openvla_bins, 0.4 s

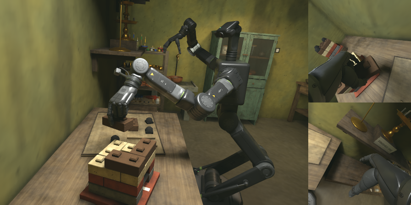R 133 -374 1453, -8 95 31, -97 -14 19, 96, tips 15 -12 123, 21 106 124, 4 106 125, -13 107 122, -28 104 102. L -143 68 780, -8 95 31, 53 -23 82, 33, tips 15 -14 125, 16 -80 126, 7 -45 63, -10 -43 56, -22 -42 51. Base. Camera 1324, 8 -95 -31

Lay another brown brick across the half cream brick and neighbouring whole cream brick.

128 128 128 128 128 128 255 128 128 128 128 128 128 128 128 128 128 128 128 128 128 128 149 138 88 130 92 116 48 128 126 127 129 129 127 128 128 128 128 128 128 128 128 128 128 128 128
